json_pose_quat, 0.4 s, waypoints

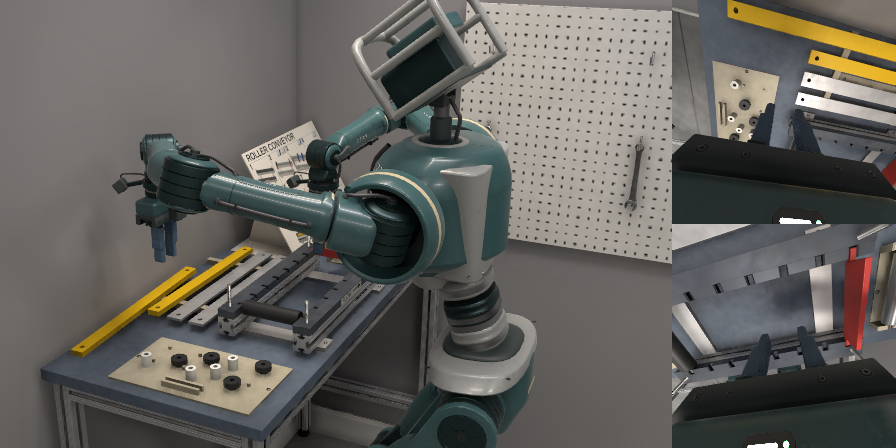R 339 -184 924, 0 1 -100, -1 -100 -1, 38. L 538 127 986, 0 1 -100, -1 -100 -1, 26. Base. Camera -354 1345 1586, 37 -86 -34, -92 -40 1
{"right": {"position": [0.339, -0.184, 0.924], "rotation": [0.004, -1.000, 0.003, 0.000], "gripper": 0.038}, "left": {"position": [0.538, 0.127, 0.986], "rotation": [0.003, -1.000, 0.005, -0.001], "gripper": 0.026}, "base": [0.000, 0.000, 0.000]}

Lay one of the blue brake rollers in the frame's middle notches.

{"right": {"position": [0.337, -0.335, 0.926], "rotation": [-0.001, -1.000, 0.003, 0.000]}, "left": {"position": [0.538, 0.127, 0.987]}}
